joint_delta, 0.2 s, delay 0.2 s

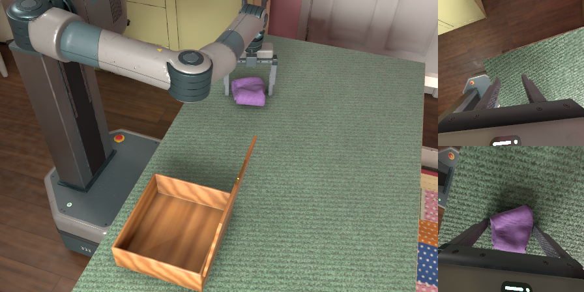R joints 85 6 -93 93 -95 87 -23, 550 84 12, 0 0 -100, 94 35 0, 127. L joints 95 68 -83 125 97 -98 -39, 473 362 142, 0 0 -100, 99 -12 0, 60. Torso joints 616. Base. Camera 868 -1028 945, -25 65 -72, 94 35 0

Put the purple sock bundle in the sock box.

R499499499497500500499454 L500500500499500500499500 B500500500
